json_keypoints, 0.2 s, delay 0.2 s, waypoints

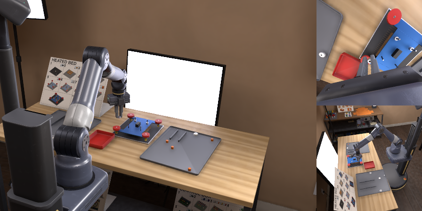R 612 88 100, 0 0 -100, 74 -68 0, 11. Base. Camera -966 -744 976, 85 33 -42, 37 -93 3
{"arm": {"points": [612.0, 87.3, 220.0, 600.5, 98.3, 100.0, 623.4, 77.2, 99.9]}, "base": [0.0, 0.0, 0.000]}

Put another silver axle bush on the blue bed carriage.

{"arm": {"points": [621.4, 48.5, 217.1, 614.9, 56.1, 97.1, 628.0, 41.0, 97.1]}, "base": [0.2, 0.0, 0.000]}
